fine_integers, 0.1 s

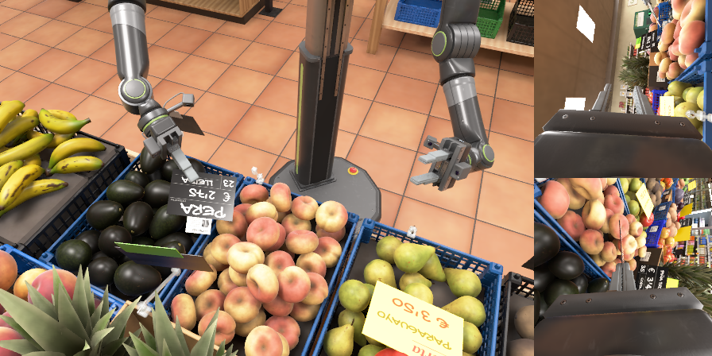R 377 -545 271, 80 31 -52, 52 9 85, 1. L 524 -86 265, 17 -93 32, 25 -28 -93, 40. Camera 941 -562 880, -63 20 -75, 33 94 -2
37683,-54450,27122,14320,18828,11320,78,52434,-8574,26469,60,16689,-22926,3977

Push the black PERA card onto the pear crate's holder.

39553,-49599,27464,12793,18203,11982,25,52388,-8608,26476,56,16690,-22926,3977
